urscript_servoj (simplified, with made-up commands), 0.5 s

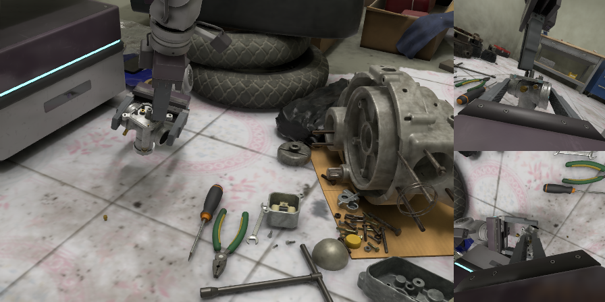R joints -11 80 44 12 71 -30, 492 -51 164, -28 14 -95, 55 -79 -28, 14. L joints -1 117 55 111 90 20, 462 -60 117, 35 -93 5, -92 -34 21, 94. Torso joints 41. Camera 986 -717 598, -40 75 -53, 87 49 3
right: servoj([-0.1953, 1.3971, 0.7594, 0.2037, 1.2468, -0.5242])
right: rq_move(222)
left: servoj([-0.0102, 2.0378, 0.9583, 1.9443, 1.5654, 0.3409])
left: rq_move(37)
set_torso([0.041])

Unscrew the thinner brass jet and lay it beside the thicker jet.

right: servoj([-0.1914, 1.3781, 0.7786, 0.2061, 1.2406, -0.4845])
left: servoj([-0.0104, 2.0362, 0.9607, 1.9444, 1.5667, 0.3402])
left: rq_move(60)
